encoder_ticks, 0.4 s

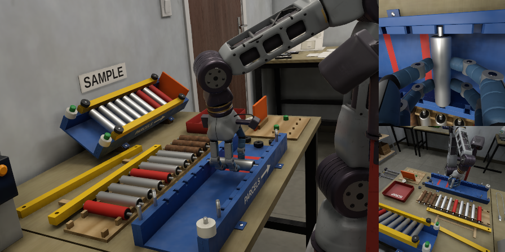R joints -29 -13 127 -15 74 -57, 559 77 53, 0 -28 -96, -1 96 -28, 20, tips 18 -18 146, 18 18 146, -18 19 146, -18 -18 146. Torso joints 59. Camera 205 887 434, 48 -83 -30, -88 -47 -10
1718,1900,3494,1882,2894,1404,20,18,-18,146,18,18,146,-18,19,146,-18,-18,146,59

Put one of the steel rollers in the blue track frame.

1718,1900,3496,1882,2891,1406,25,18,-21,145,18,21,145,-18,22,146,-18,-21,146,59
